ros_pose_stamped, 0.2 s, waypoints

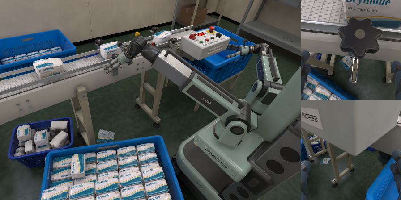R 482 -388 760, 70 66 -28, 69 -72 2, 126, tips 0 -75 146, 12 74 147, -12 74 147. L 660 436 801, 60 7 -80, 8 -100 -3, 126, tips 0 75 145, 12 -74 146, -12 -74 146. Camera -90 885 1389, 52 -51 -69, -62 -78 11
right_pose: {position: {x: 0.4816, y: -0.3884, z: 0.7602}, orientation: {x: -0.740, y: -0.302, z: -0.561, w: 0.215}}
right_gripper: {position: 0.1261}
right_thumb: {thumb_x: 0.0000, thumb_y: -0.0749, thumb_z: 0.1456}
right_index: {index_x: 0.0115, index_y: 0.0736, index_z: 0.1467}
right_middle: {middle_x: -0.0115, middle_y: 0.0736, middle_z: 0.1467}
left_pose: {position: {x: 0.6605, y: 0.4363, z: 0.8008}, orientation: {x: -0.947, y: -0.033, z: -0.318, w: 0.026}}
left_gripper: {position: 0.1261}
left_thumb: {thumb_x: 0.0000, thumb_y: 0.0752, thumb_z: 0.1453}
left_index: {index_x: 0.0115, index_y: -0.0738, index_z: 0.1463}
left_middle: {middle_x: -0.0115, middle_y: -0.0740, middle_z: 0.1463}

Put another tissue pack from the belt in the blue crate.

right_pose: {position: {x: 0.4816, y: -0.3882, z: 0.7602}, orientation: {x: -0.740, y: -0.302, z: -0.561, w: 0.215}}
left_pose: {position: {x: 0.7415, y: 0.4053, z: 0.8748}, orientation: {x: -0.947, y: -0.017, z: -0.320, w: 0.018}}
left_index: {index_x: 0.0115, index_y: -0.0739, index_z: 0.1462}
left_middle: {middle_x: -0.0115, middle_y: -0.0743, middle_z: 0.1463}
